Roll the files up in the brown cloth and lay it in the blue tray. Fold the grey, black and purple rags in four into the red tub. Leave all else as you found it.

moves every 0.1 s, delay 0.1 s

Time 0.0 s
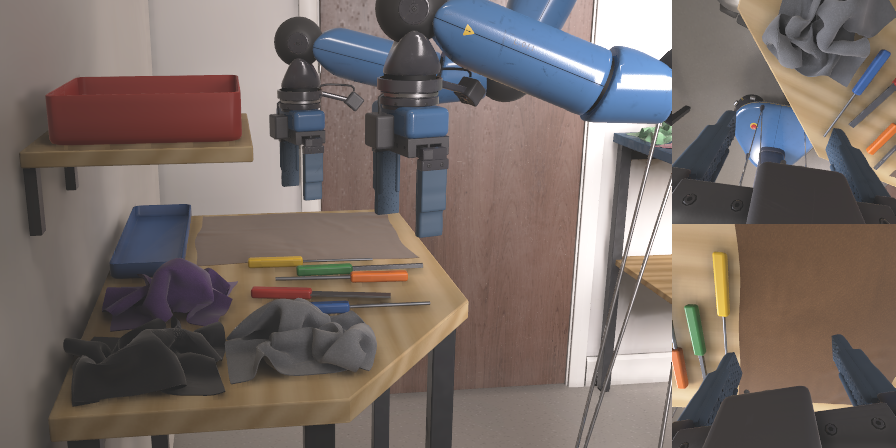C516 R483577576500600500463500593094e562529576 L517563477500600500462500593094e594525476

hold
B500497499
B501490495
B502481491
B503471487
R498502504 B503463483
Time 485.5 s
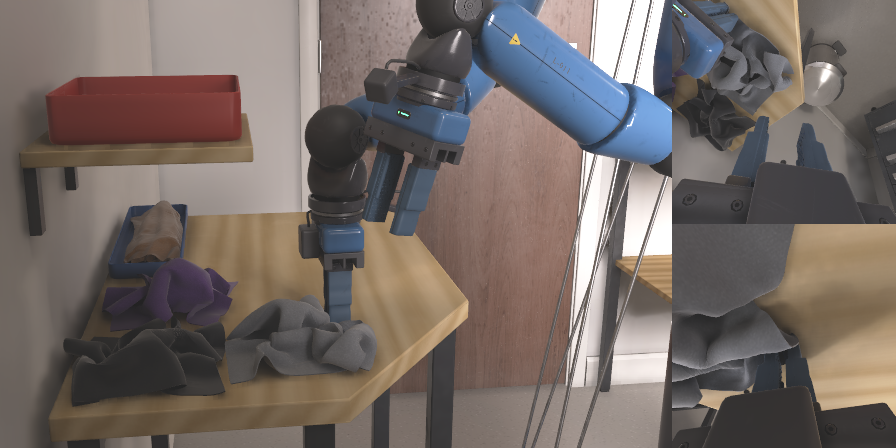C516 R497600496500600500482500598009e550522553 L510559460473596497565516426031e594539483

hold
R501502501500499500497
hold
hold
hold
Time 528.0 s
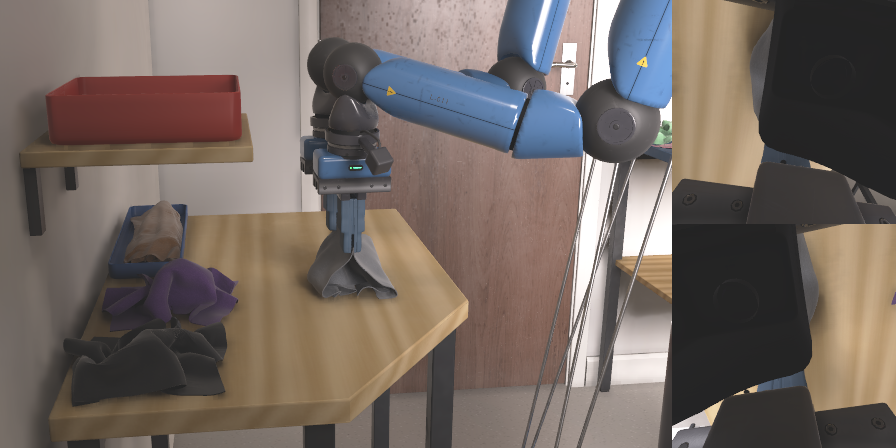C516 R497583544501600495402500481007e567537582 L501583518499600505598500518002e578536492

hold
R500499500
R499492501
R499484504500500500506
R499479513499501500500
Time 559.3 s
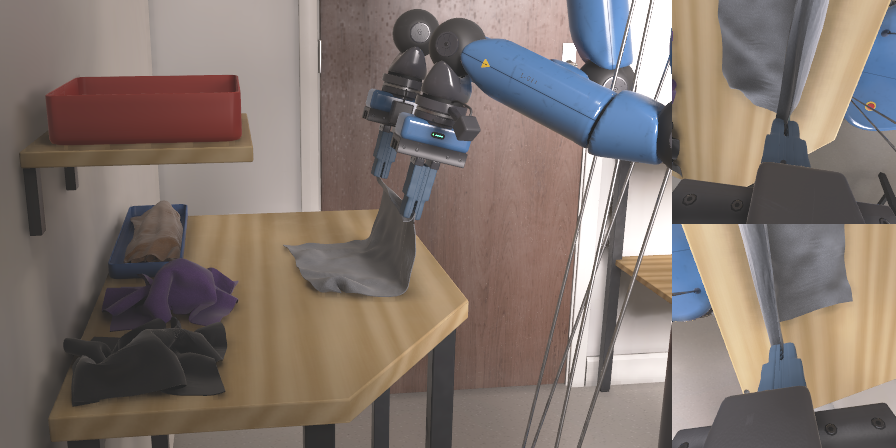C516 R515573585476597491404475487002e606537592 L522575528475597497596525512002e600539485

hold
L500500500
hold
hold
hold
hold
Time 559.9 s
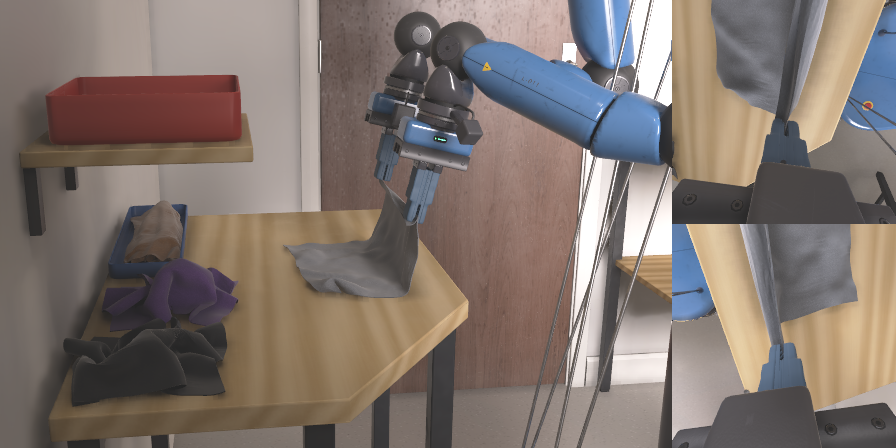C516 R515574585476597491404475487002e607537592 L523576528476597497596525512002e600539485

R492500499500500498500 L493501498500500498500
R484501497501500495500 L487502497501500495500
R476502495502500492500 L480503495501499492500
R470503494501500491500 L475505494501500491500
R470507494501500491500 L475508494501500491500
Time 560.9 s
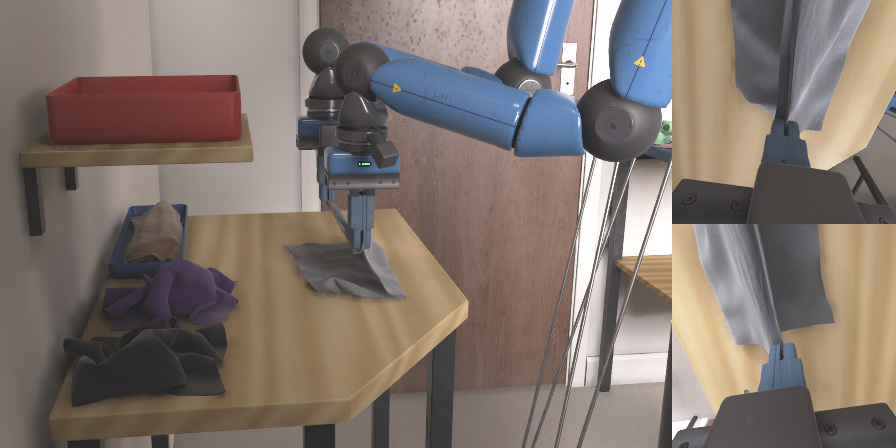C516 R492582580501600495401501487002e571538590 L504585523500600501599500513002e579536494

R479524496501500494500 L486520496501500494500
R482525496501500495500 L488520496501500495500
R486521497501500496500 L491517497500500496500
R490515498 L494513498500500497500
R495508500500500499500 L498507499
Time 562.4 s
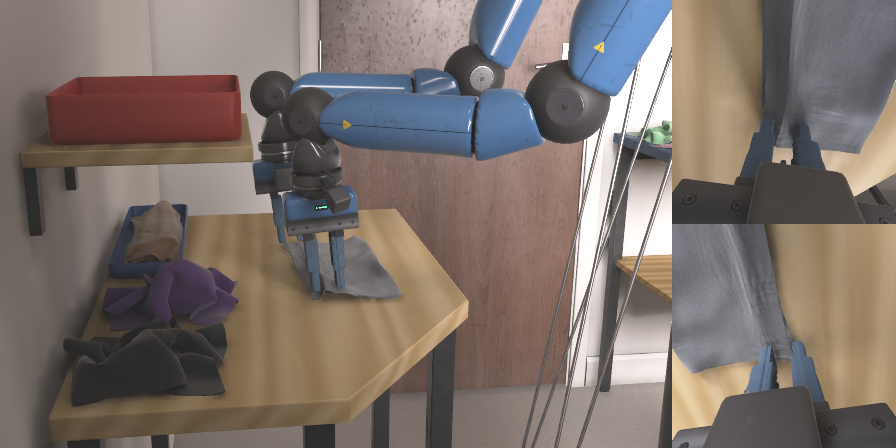C516 R478597577510599496401509487026e552533588 L494597521509600501599491513029e565531496

R507495500500503502500 L496494502500503502500
R514489500499506504506 L492489503501506503506
R522483500498510505500 L488483505501510505500
R528481500497513505503 L486480507501513506503
R526486497497514504500 L489485509501514504500
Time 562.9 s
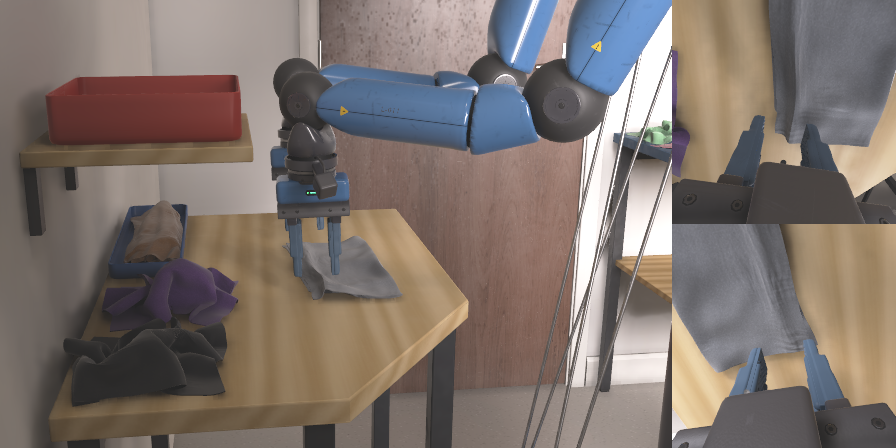C516 R486592577503600493400503499043e561536589 L489592523503600502600497501042e564531497

R521493494497515503500 L493492510500515502503
R517497492497516501500 L496498510500515500500
R516499492498516500505 L497499511501515500500
R516499492498515501500 L497499511501515500500
R516499492497515501503 L498499511500515500505
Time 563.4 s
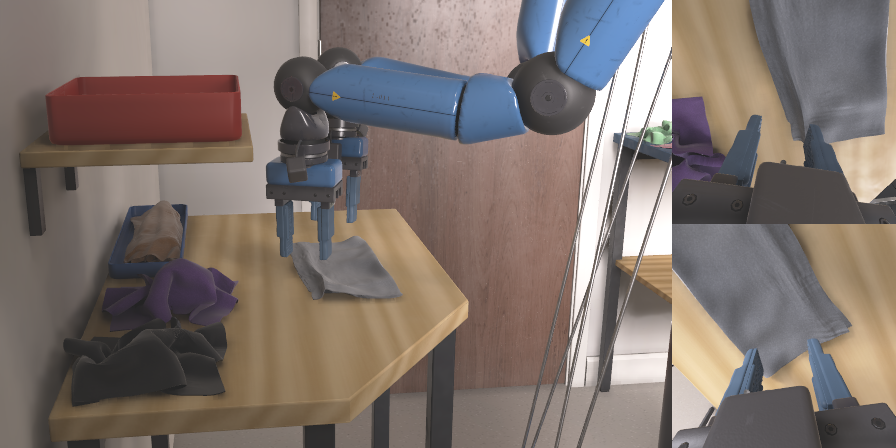C516 R497588574496599489404499528048e577539591 L486588528501600502596500472045e561529499

R517499492497515501500 L499498512500515500500
R517499492498515501500 L499499512501515500503
R516499491498515500500 L498499511501515500500
R515500491497515500505 L497499511500515500500
R513500492498515501500 L497499511500515500500
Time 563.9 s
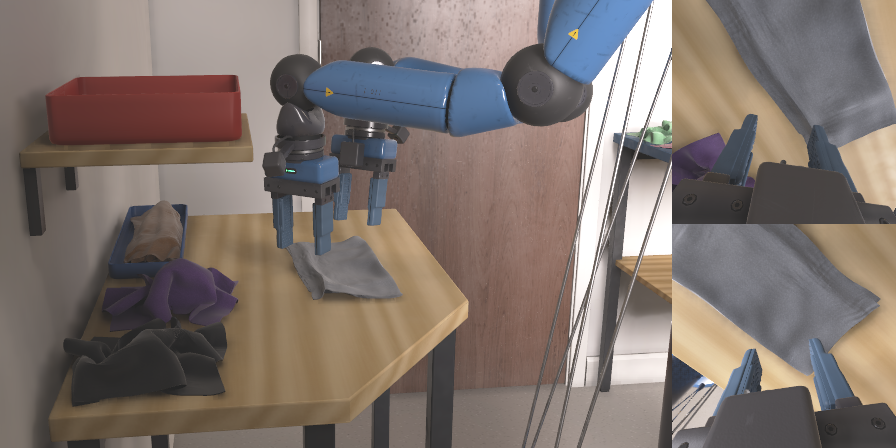C516 R506588569490599486416499555056e588539592 L485588535502600503584500445053e558527502

R511500491498515501500 L498500510501515500504
R507501490499515501500 L500501509501515500500
R502502489499515501503 L501502508500515500500
R501502488499515500500 L500503507500515500500
R500502488500515500500 L499503508500516499503
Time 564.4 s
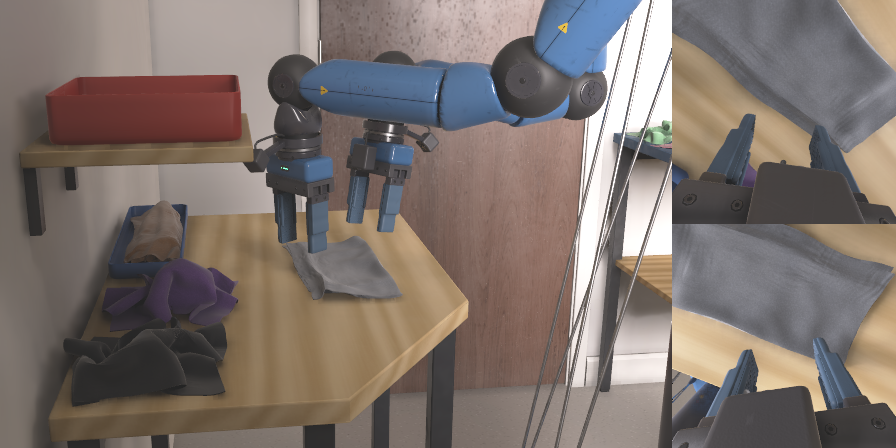C516 R510589564484598487436500577059e595539594 L484589540503600502564500423057e556525505

R499502488500515501500 L500503508500516499500
R500502489499515501503 L500502508500515500500
R501502489499515501500 L500502507500515500500
R501502488499515501500 L501502507501515500503
R501502488499515501500 L501503508501515500500
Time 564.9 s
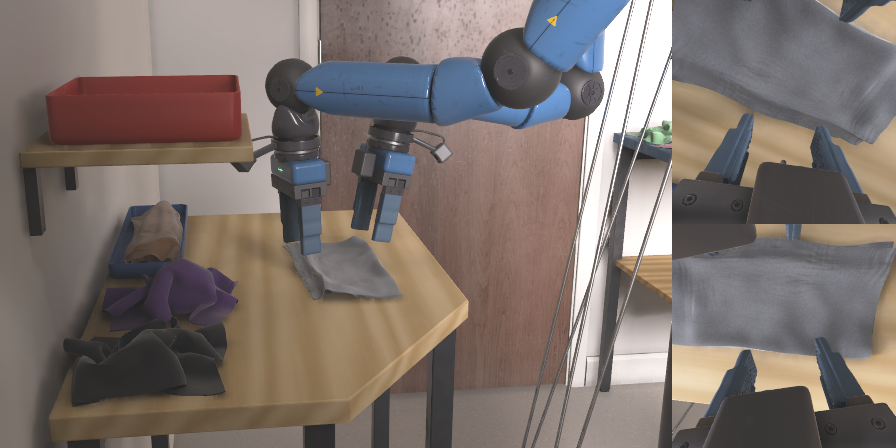C516 R510590557480598492461500592062e594539595 L484590544504600501538500408063e553523508

R500502489500515500500 L500503508500514500500
R500502491500512500500 L499502506500512500500
R500502494499509500503 L500501504500509499500
R500500496499505500500
L500499501500501500500
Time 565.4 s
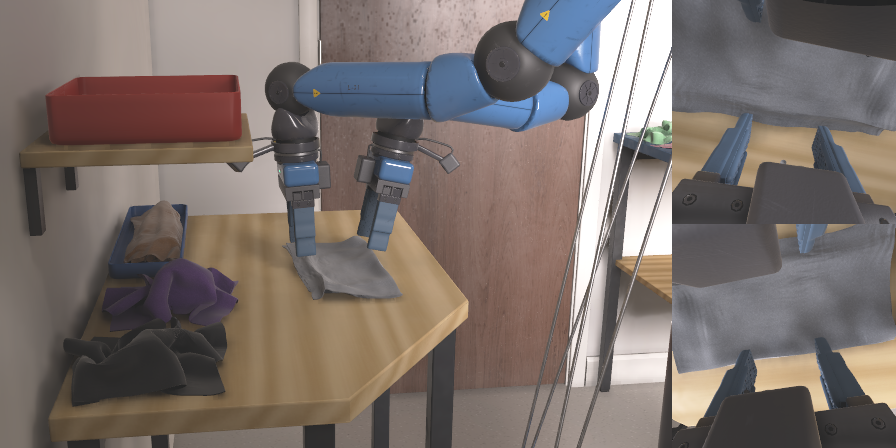C516 R510591552478597496483500599062e592539595 L484592548505600501517500401063e551521510

hold
L500500500
hold
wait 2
R499504500500499501500 L501503499500499500500
R498508500500498501500 L502507498500498500500
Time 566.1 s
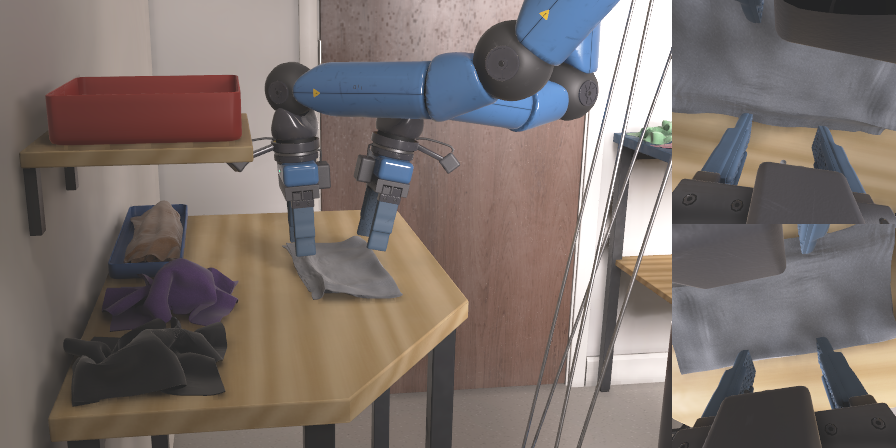C516 R510591552478597496483500599065e591539595 L484592548505600501516500401063e551521511

R498510500500498501500 L502510498500498500500
R497511499500498501500 L502511498500498500500
R499512500 L501512499
R500512500 L501513500
R500510500 L500510500
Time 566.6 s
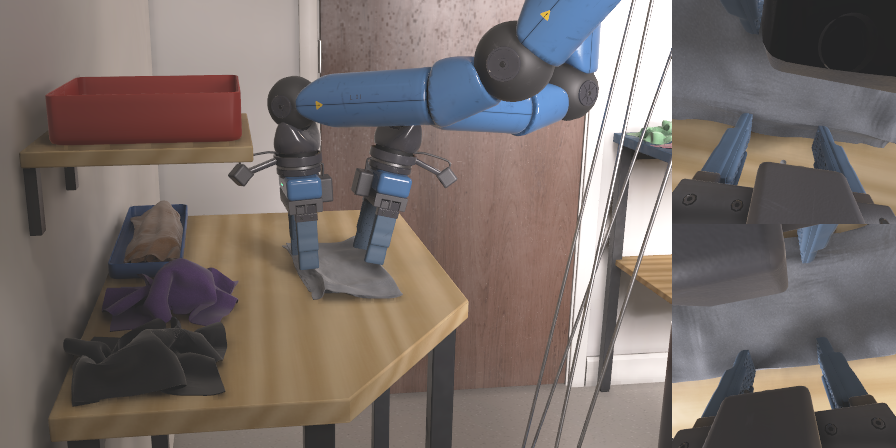C516 R509597552477597495480500598065e591539595 L485597547505600501520500402063e551521510

R500507500500500500497 L500507500
R500503500
R500503500500500500493 L501503500500500500493
R500503501 L500503501
R500502502500500500493 L500503502
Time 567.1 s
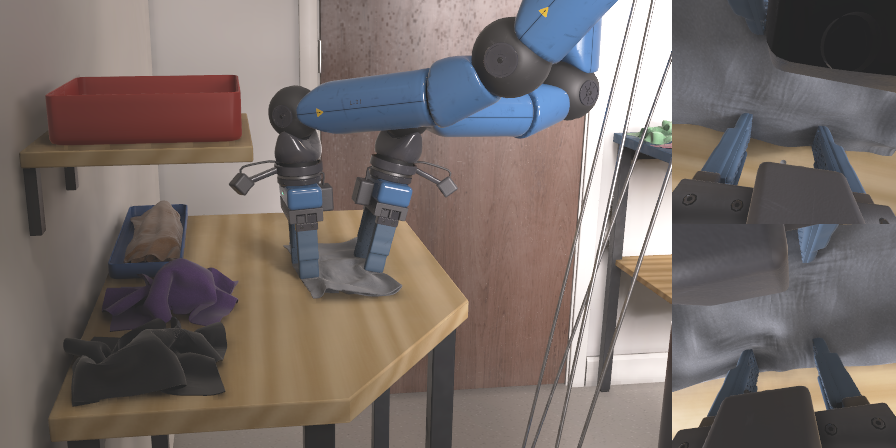C516 R509599552476597495480500598058e591539595 L485600547505600501520500402063e550520511

R499503503 L500503503
R499503504499500500493 L500503503
R500503504 L500503503500500500493
R500503504500500499493 L500503503
R499503504 L500503503500500499493
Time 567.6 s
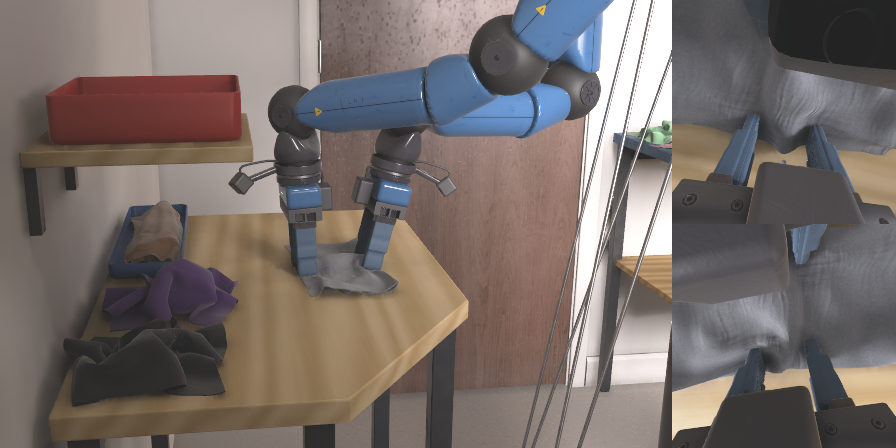C516 R508599553476597495480500598044e592539595 L485600548504600501520500402050e550519512

R499503504500500500493 L500503503
R500503504 L500503503500500500493
R500503503500500499493 L501503503
L501503502500500499493
R500503501500500500493
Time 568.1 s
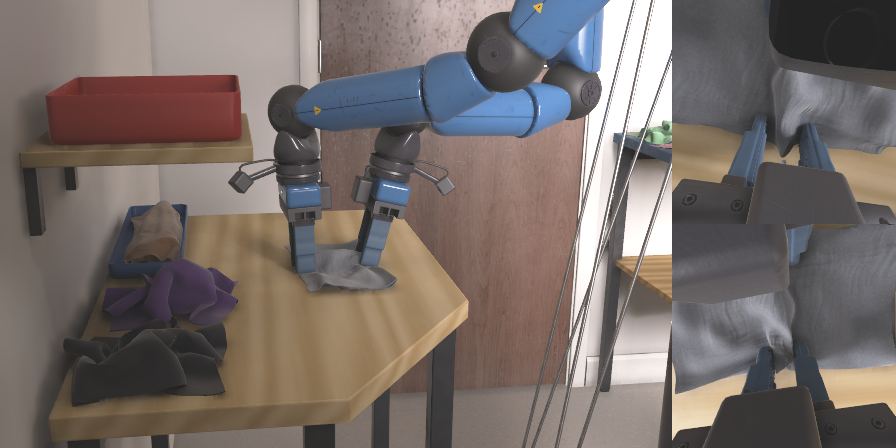C516 R508599554476597495480500598023e592539595 L484600550504600501520500402036e549518513

L501503500500500500493
R500503501500500499493 L501503500500500500500
L501503499500500499493
R500503500500500500496
L501503499500500500494
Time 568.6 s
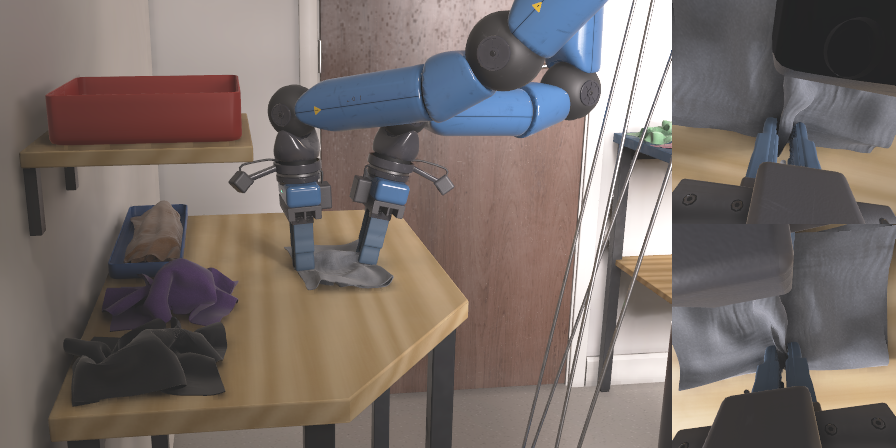C516 R508599555476597496480500598010e592539595 L484600550505600501520500402016e549518513

R501503501499500499497
L501503500500500499496
hold
L500504499500500500497
R501503500
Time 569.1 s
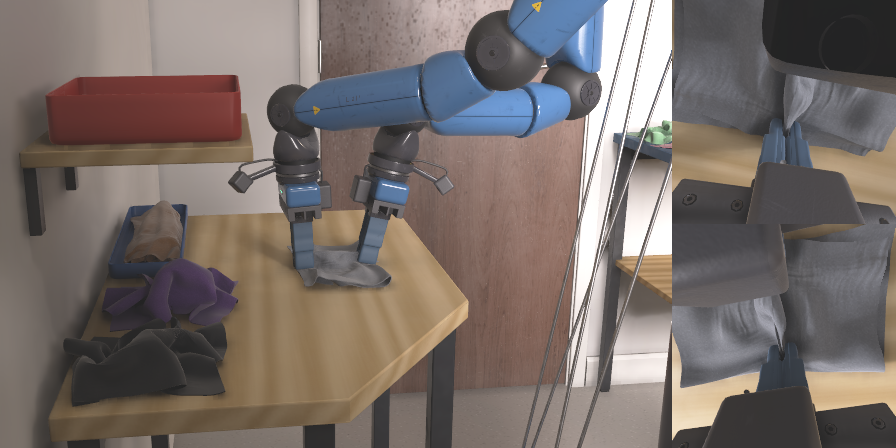C516 R508599555476597495480500598004e592539595 L484600550505600501520500402005e549518513

hold
R501502500 L500503499
R501498501 L500499499
R501493501 L500494499
R501489500 L500489500
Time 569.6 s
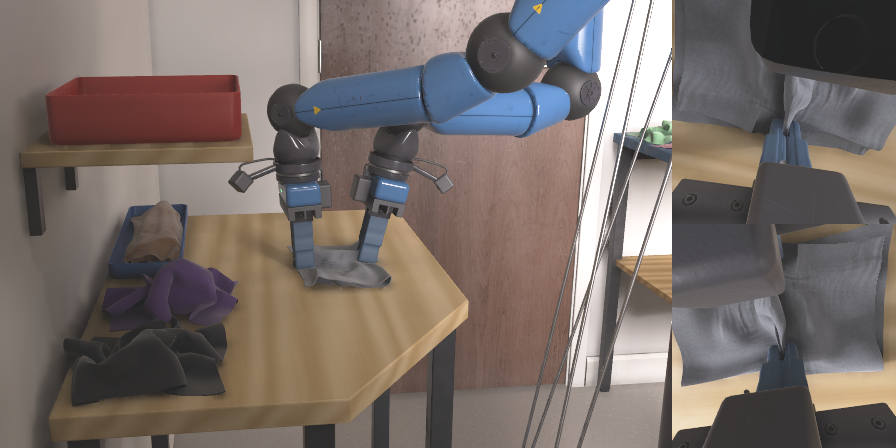C516 R508598555476597495480501598004e592539595 L485599550505600502520501402004e549518513

R501487500 L500486500
R501487500 L500486500
R501489500 L500488500
R501493500
L500498499
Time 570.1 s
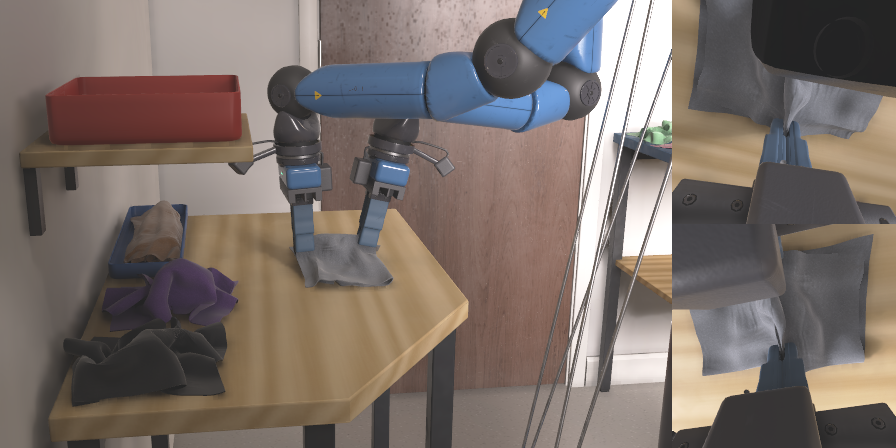C516 R508592555476597495480501598004e592539595 L485593550505600502520501402004e551520512

R500500500
hold
hold
hold
R501494500 L499494500
R501487500 L499487500500500499500
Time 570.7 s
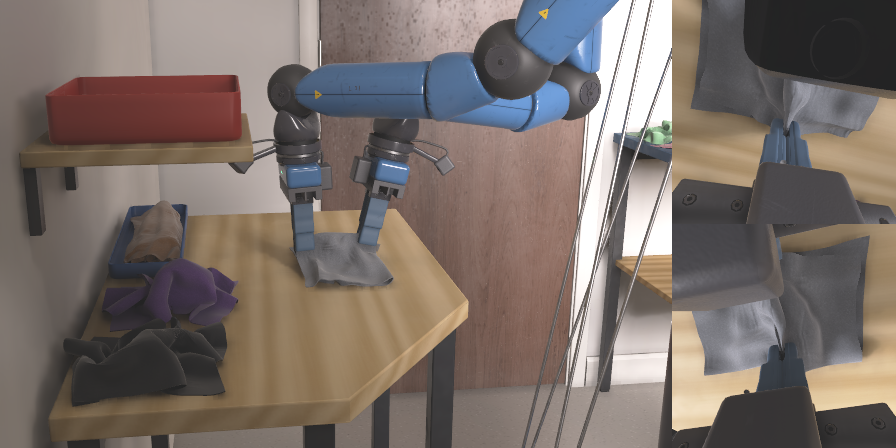C516 R508592555477597495480501598004e592539595 L485592550505600501520500402004e551520511

R500479500 L500478500500500498500
R500472500 L500471500500500498500
R500471500501499500500 L499470499500499497500
R500472499 L499471498500499497500
R499472499500498499500 L499471497501499497500
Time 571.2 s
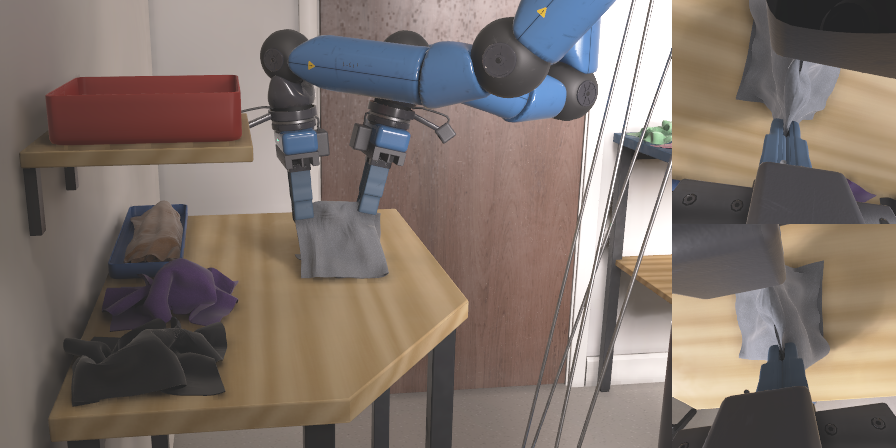C516 R508578555476597495479500598004e591539594 L484579550509600502521500402004e550520511

R498472499500498498500 L498471497501498497500
R498477499501498499500 L498476497500498497500
R500485499 L498483498500499498500
R500493499500499499500 L499491499
R501498500
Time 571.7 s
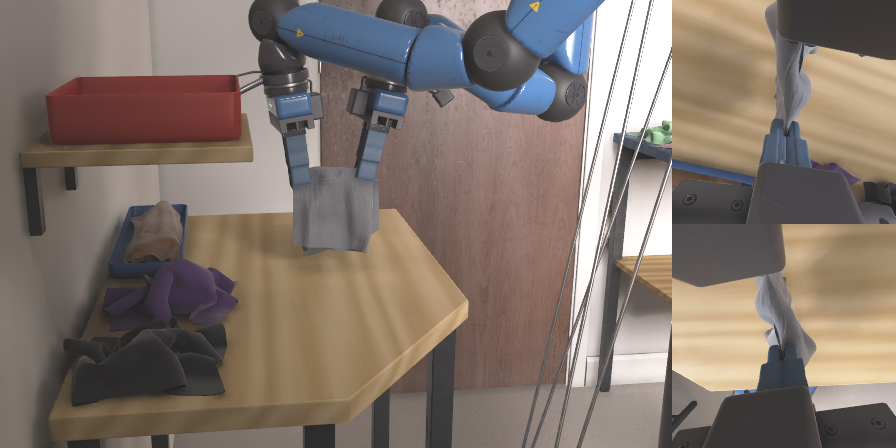C516 R507566554477597495477500597004e586539592 L484567549513599503523500403004e548518511

hold
hold
hold
hold
hold
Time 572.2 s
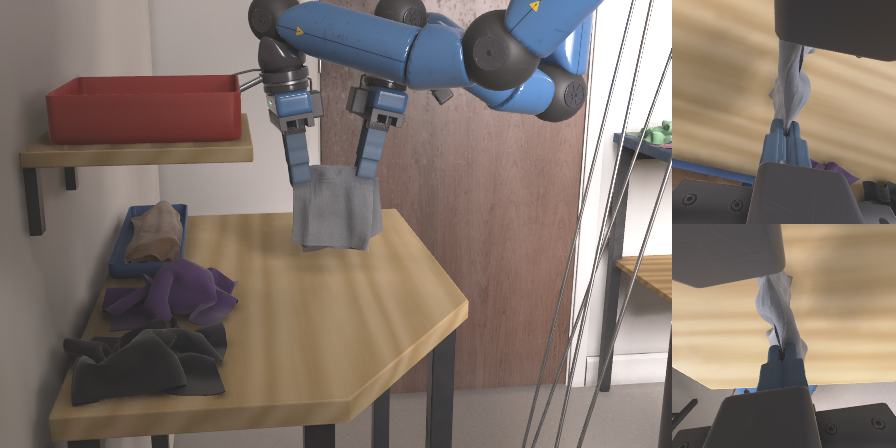C516 R507566554478597494476500597004e585539591 L484566548513599503523500403004e547517511

hold
hold
hold
hold
R500499502501497500500 L501499499501496500500
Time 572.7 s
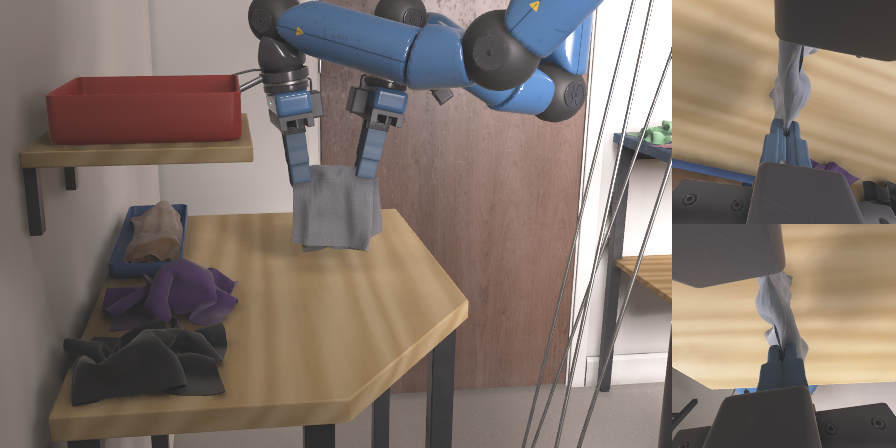C516 R507566554478597494476500597004e585539591 L484566548513599503523500403004e547517511

R500499504503493501500 L502498498502492501500
R500498506504489501500 L504497497504489502500
R500496508505486501500 L505496497505486502500
R499496509506484501500 L505495496505484501500
R499496509506484501500 L504495496505484502500
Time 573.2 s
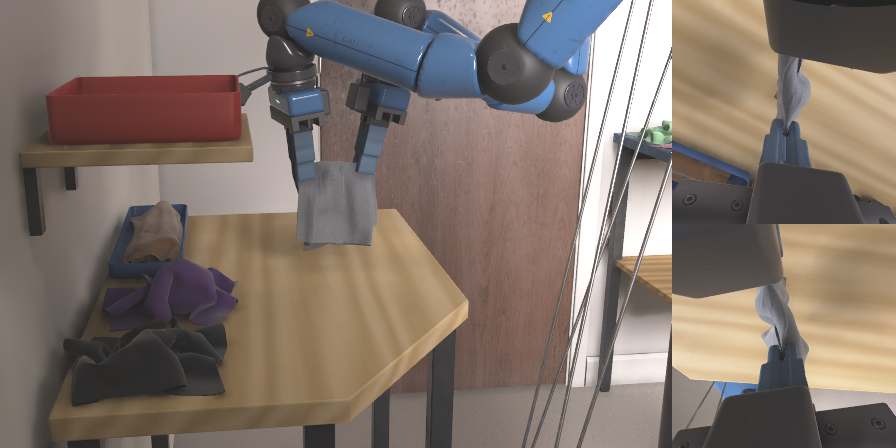C516 R507565557477597497459494591004e586539592 L486565547509599512541507409004e551521508

R499496508506485501500 L504496497505484502500
R499496508506485501500 L505496496505485502500
R498494505506485502500 L505494494505485503500
R498492501506485503500 L504491491505485504500
R497489496506486505500 L504488487504486505500
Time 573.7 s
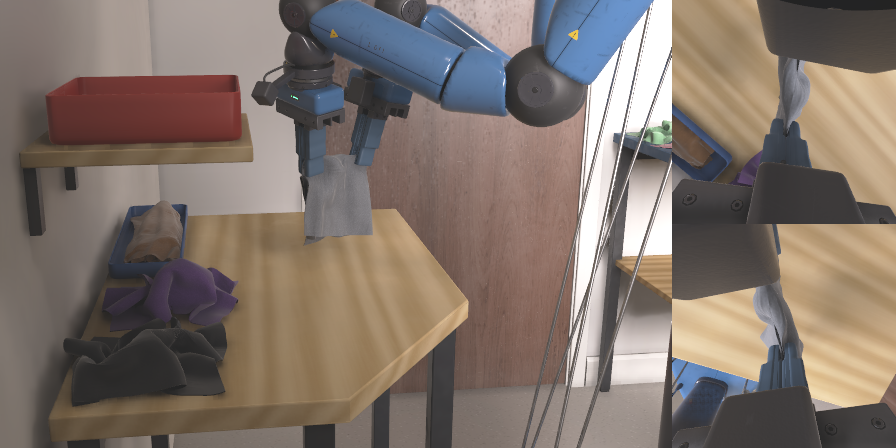C516 R505562561475597500434483573004e586539592 L488562545499597523566518427004e559527502

R496485491506486506500 L505485484504486507500
R495483488505486507500 L505484482504485508500
R495483487505486507500 L505483481504485507500
R495483487505487507500 L506483482504486507500
R495483488505487507500 L505483482504486508500
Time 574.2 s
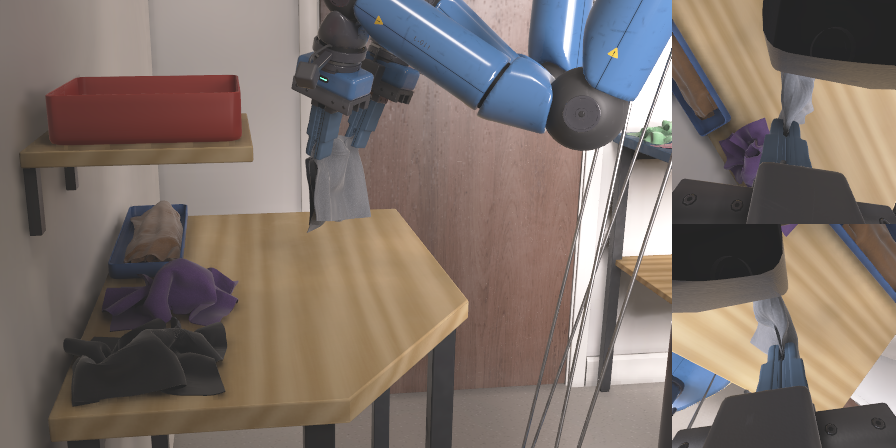C516 R503554555463593502420467551004e584539590 L491553535479594528580533449004e570533496

R495483488505486507500 L505484482503486508500
R495483488505486507500 L505484482503487507500
R495483488505487507500 L505483482504487507500
R495483487505487507500 L505483481504486507500
R494481482504488507500 L503481477503486507500
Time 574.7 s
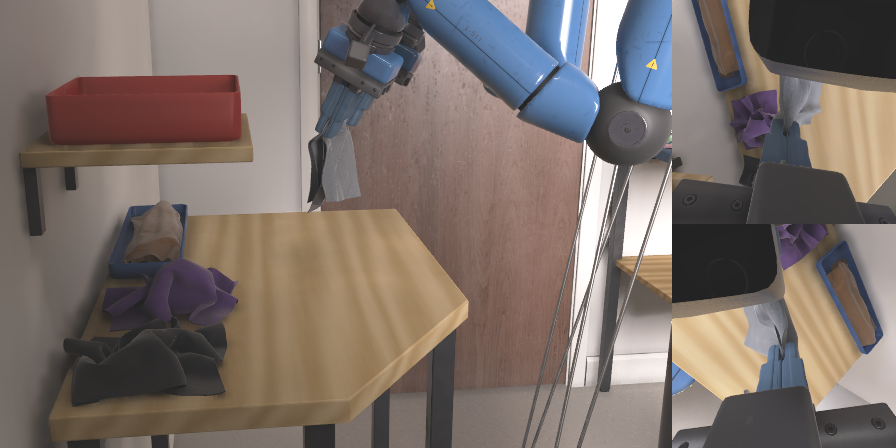C516 R500544548450587499416452526004e582539588 L494544525458587526584548474004e581537491

R492479477503488507500 L501478473502488508500
R490476471502489507500 L499476468501489507500
R489474466501491507500 L497475464500490506500
R488474464501492507500 L495474463499491507500
R488474464501492506500 L495473463499491507500
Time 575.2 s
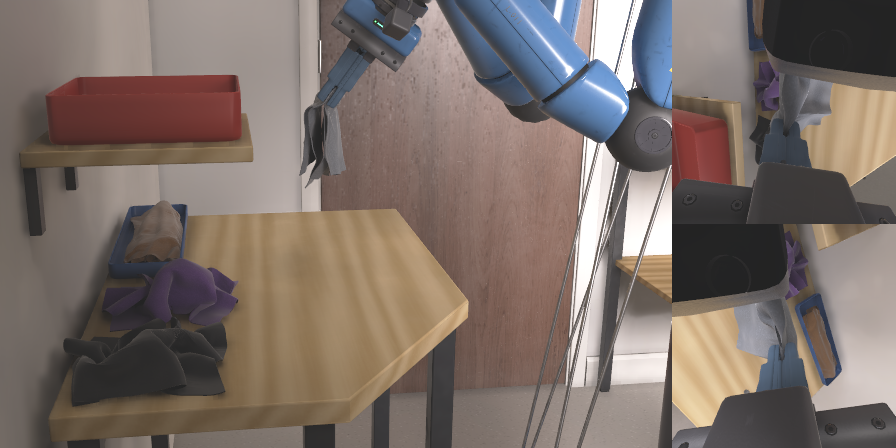C516 R495531533440579491420440506004e574538581 L494531509442580518580560494004e586538488

R489473463500491506500 L496473463499490506500
R489472463500491507500 L497473463500490506500
R488473463500492506500 L496473463500491506500
R486475463500493505500 L493475463499492505500
R482482463500495503500 L486482463499494503500
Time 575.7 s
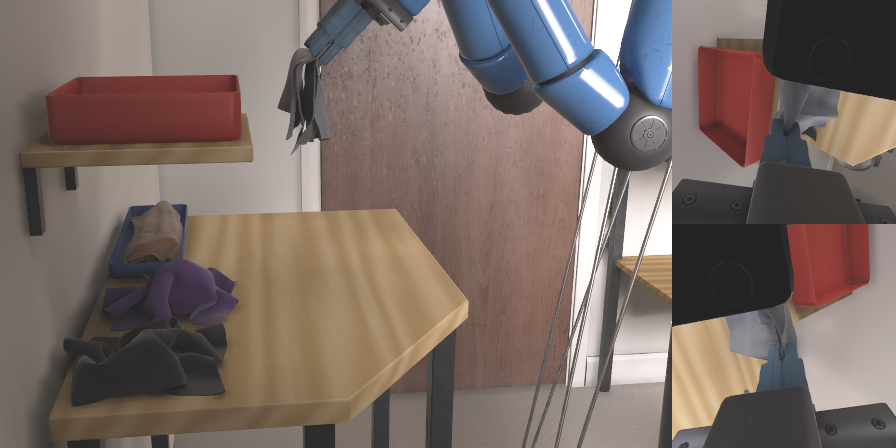C516 R489516512433572481427432493004e564533566 L491516488431572506573569507004e581537485

R478488465500497500500 L481488464500497500500
R480493471 L481493471
R485496480500500499500 L485496480500500499500
R492498491500500499500 L493498490
hold
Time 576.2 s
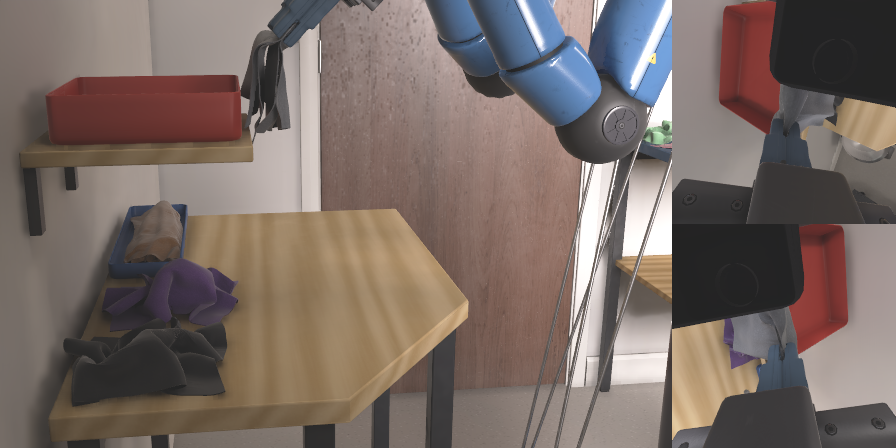C516 R479511496434572479428431490004e555525554 L482511472431572504572568509004e570534479

L502498501500499500500
hold
R500500500
hold
hold
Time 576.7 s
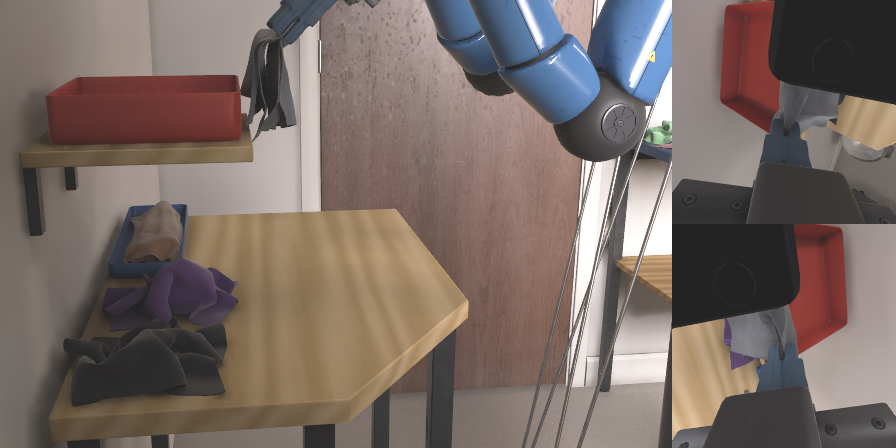C516 R479511496434572479428432490004e554524553 L483511472431572503572568510004e569533479

R493501500500500499500 L494500499500500499500
R486501499501500497500 L487501499500500497500
R479501498501500495500 L479501498500500495500
R474502498501500494500 L474502496501500495500
R471503497501500494500 L471503496501500494500
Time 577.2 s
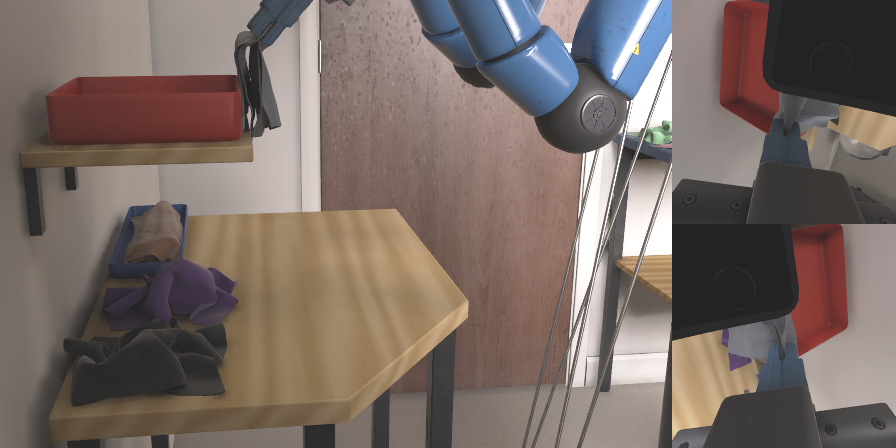C516 R472512495439576479424436490004e550521551 L476512471435576504576564510004e563531478

R470503496501500494500 L471503496501500494500
R470503496501500494500 L471503496501500494500
R472505497501500493500 L472505496501500493500
R473507497501500493500 L473507497501500493500
R473509497501500493500 L474508497501499494500
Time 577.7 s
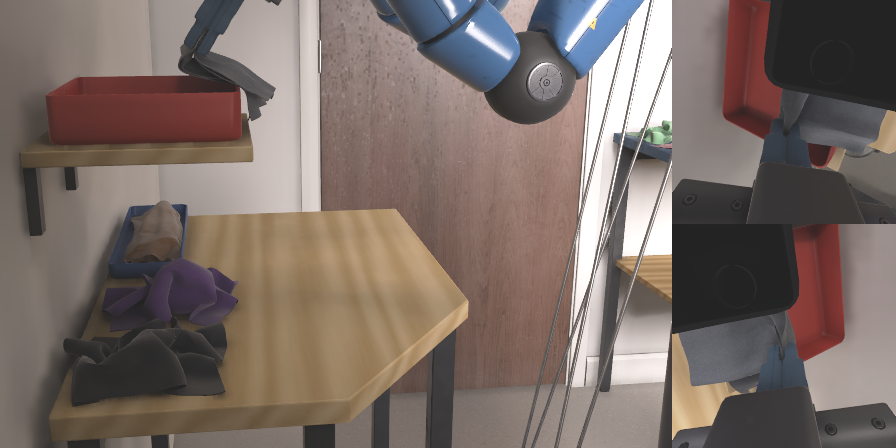C516 R456514493449584481416446489004e537511548 L459514469446584506584554511004e548522476

R473510497501500493500 L473509497501499493500
R473511497501500493500 L473511497501500493500
R475515497500500493500 L476515497500500493500
R478519498500500493500 L479519497500500493500
R481522498501500494500 L482521497501500494500
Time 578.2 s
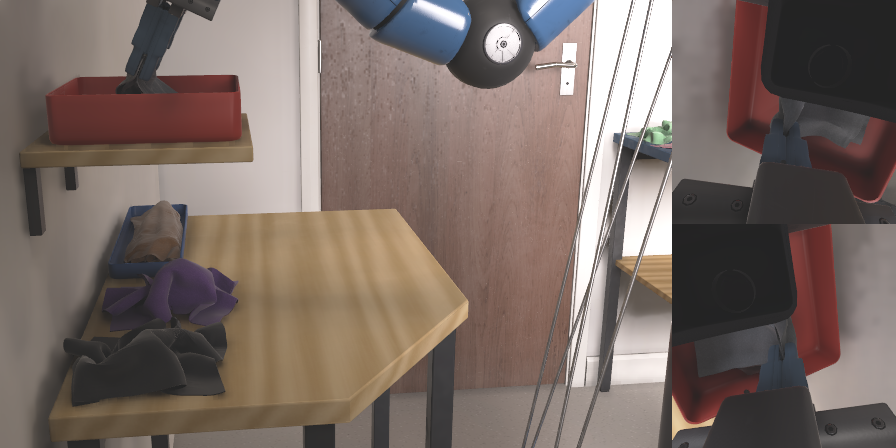C516 R441522491461590482410458488004e526498546 L445521467458590507590541512004e537513474

R485522498501500494500 L485522498501500494500
R490520499501500495500 L490520498501500495500
R494515500500500496500 L494515499500500497500
R498508500 L498509500
R500502501
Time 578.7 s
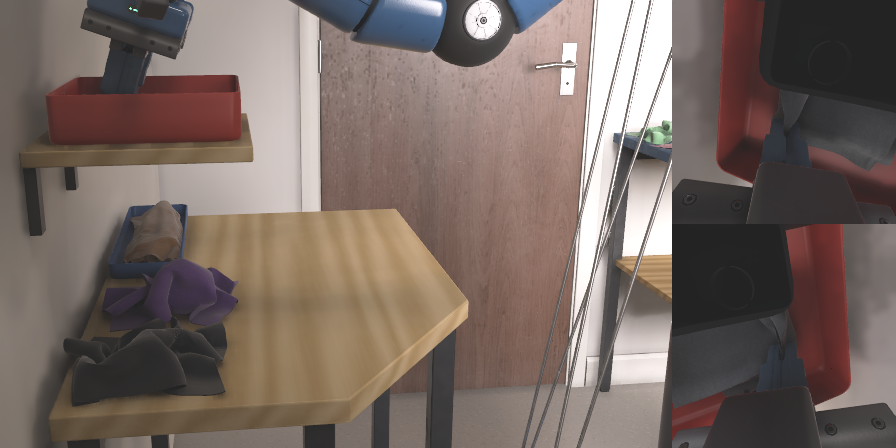C516 R435532490469594483406467488004e519487545 L438532466466594508594533512004e532507474

hold
hold
L500500499
R500500500501500500510 L500500499500500499510
R499500500501500500508 L499500499500500499508
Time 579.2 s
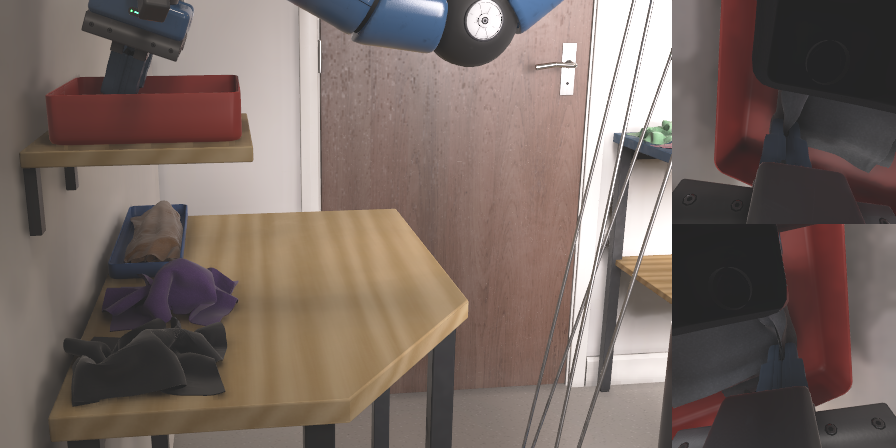C516 R435532490469594483406467488004e518487545 L438532467466594508594533512004e532507474

R497500500500500500520 L497500499500500500520
R496500500 L496499499
R495499499500499500522 L495499500500500500514
R495497499 L494497500
R495494499500500500500 L495495500
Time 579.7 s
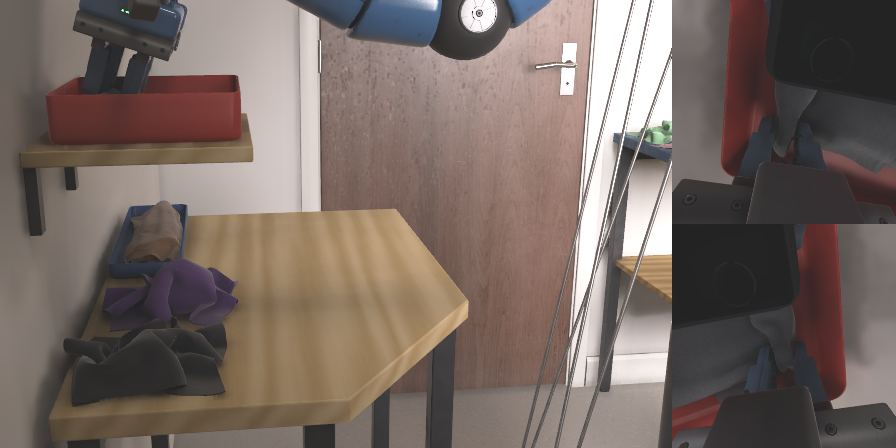C516 R433532490469594483406467487026e517484545 L436532466466594508594533512026e530505473

R496491499 L496491500500500501500
R496488500500500501500 L497488500500500502500
R497486500500500502500 L498486500500500502500
R499483500499500503500 L498484500500500502500
R501480500499500503503 L501480500500500503500
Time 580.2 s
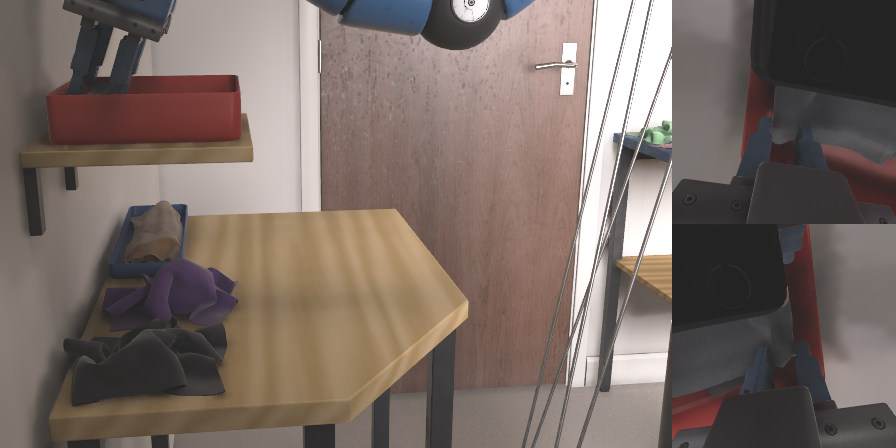C516 R431526490467593483407465487026e516480544 L434526466464593508593535512026e528503473

R505478500500500504504 L505477500499500504504
R511477501500500506500 L511477501499499505500
R518478502499500507503 L518478503499500507506
R521484503499500507500 L521483503499500508500
R520491503499500506500 L519490503499500506500
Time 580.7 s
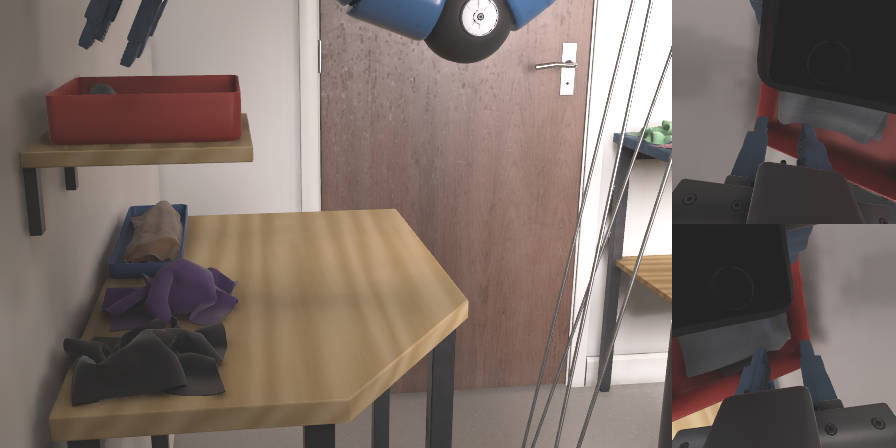C516 R436514490458589482411455488032e520490545 L440514467454589506589545511032e531506474

R513496502 L513496502500500503500
R504499501500500501500
hold
R499501500
hold
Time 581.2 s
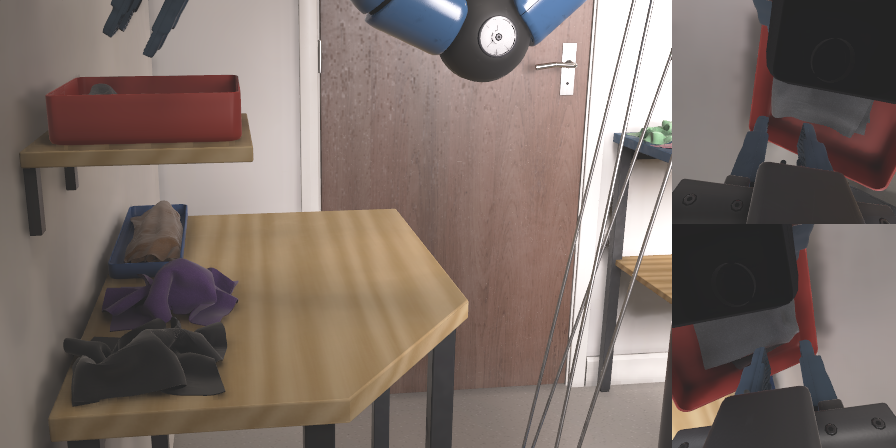C516 R441513491454587481413451488032e525497545 L444513467451587506587548512032e535511474

hold
hold
R502499500 L502498501
hold
hold
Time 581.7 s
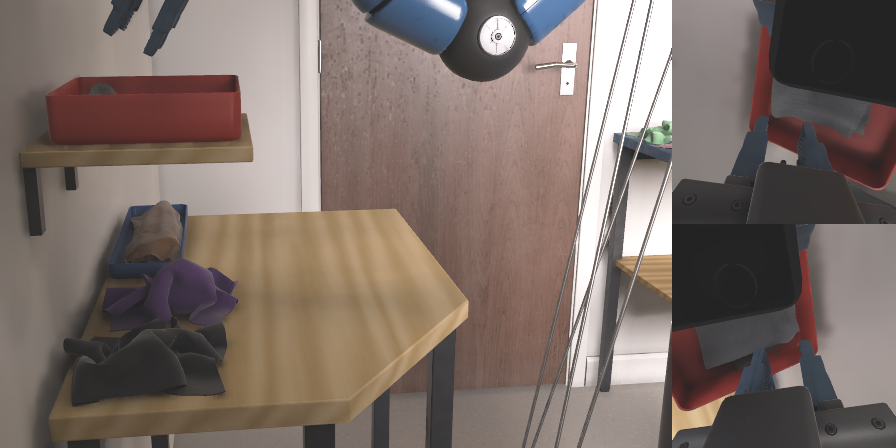C516 R441512491454587481413451488032e525497545 L444512467451587506587548512032e535511474

R500500500500500500493 L499501500500500500493
R497504500500500499500 L497505499500500499500
R494509499500500497500 L495509499500500497500
R491515499501500495500 L491515499500500495500
R488519499501500494493 L488520499501500494500
